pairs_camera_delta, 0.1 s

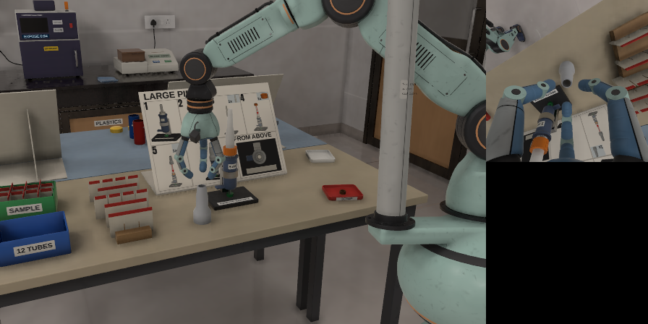R -101 21 1153, -2 94 35, -84 -20 50, 42, tips 0 -29 146, 25 15 146, -25 14 147. Base. Camera 555, 1 -94 -35

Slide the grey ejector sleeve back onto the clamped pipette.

position x=+0 y=+4 z=+1 rotation rx=+0.0 ry=+0.0 rz=+0.0 grip=+1 thumb thumb_x=+0 thumb_y=+0 thumb_z=+0 index index_x=+0 index_y=+0 index_z=+0 middle middle_x=+0 middle_y=+0 middle_z=+0 | base forward=+0 left=+0 turn_left=+0.0
